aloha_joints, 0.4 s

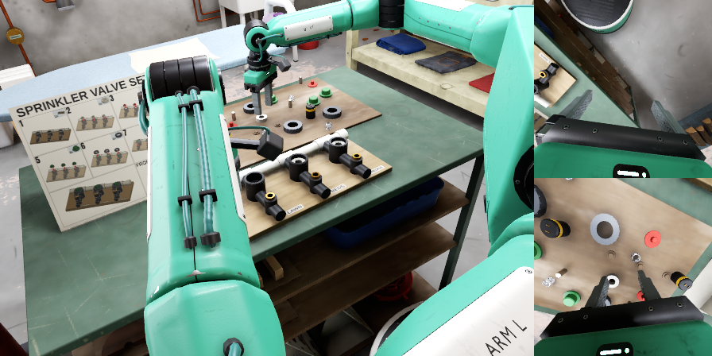R joints 91 45 -97 74 -87 84 -144, 705 -359 80, 0 1 -100, 14 99 1, 54. L joints 103 59 -86 116 103 -101 58, 500 286 240, 0 0 -100, 0 100 0, 110. Torso joints 515. Base. Camera 255 620 629, 34 -72 -61, -93 -37 -8
[1.796, 1.030, -1.498, 2.016, 1.792, -1.758, 1.011, 1.00, 1.585, 0.786, -1.689, 1.283, -1.524, 1.458, -2.506, 0.49, 0.515, 0.000, 0.000, 0.000]

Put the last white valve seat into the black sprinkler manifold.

[1.797, 1.031, -1.498, 2.017, 1.793, -1.758, 1.012, 1.00, 1.567, 0.745, -1.681, 1.106, -1.524, 1.451, -2.608, 0.49, 0.515, 0.000, 0.000, 0.000]
